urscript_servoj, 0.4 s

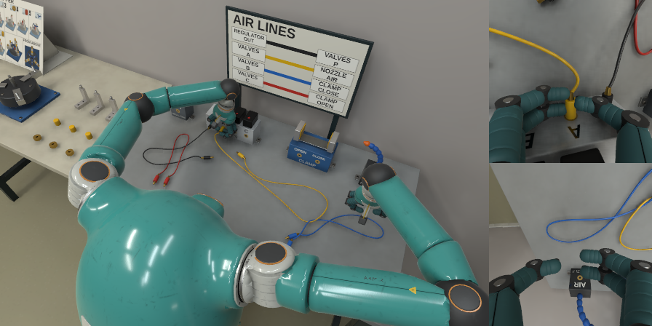R joints 82 107 -67 128 87 -73 -44, 408 -400 131, 31 -12 -94, 4 99 -11, 22, tips 0 -20 129, 12 19 131, -12 19 131. L joints 88 43 -67 74 75 -97 -46, 573 193 32, 3 20 -98, 5 98 20, 6, tips 0 13 129, 12 -9 130, -12 -11 130. Torso joints 465. Base. Camera -218 -293 943, 58 28 -76, 45 -89 2
servoj([1.4392, 1.8735, -1.1679, 2.2278, 1.5187, -1.2704, -0.7722]) # right
rq_move(210) # right
set_thumb([0.000, -0.020, 0.129]) # right
set_index([0.012, 0.019, 0.131]) # right
set_middle([-0.012, 0.019, 0.131]) # right
servoj([1.5384, 0.7530, -1.1638, 1.2840, 1.3104, -1.6997, -0.7991]) # left
rq_move(244) # left
set_thumb([0.000, 0.013, 0.129]) # left
set_index([0.012, -0.009, 0.130]) # left
set_middle([-0.012, -0.011, 0.130]) # left
set_torso([0.465])
set_base([0.000, 0.000, 0.0000])

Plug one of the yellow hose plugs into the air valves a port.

set_thumb([0.000, -0.021, 0.129]) # right
servoj([1.5297, 0.7661, -1.1589, 1.3167, 1.3094, -1.7013, -0.7796]) # left
rq_move(255) # left
set_thumb([0.000, -0.003, 0.118]) # left
set_index([0.012, 0.004, 0.122]) # left
set_middle([-0.012, 0.003, 0.122]) # left
set_base([0.000, 0.000, -0.0004])
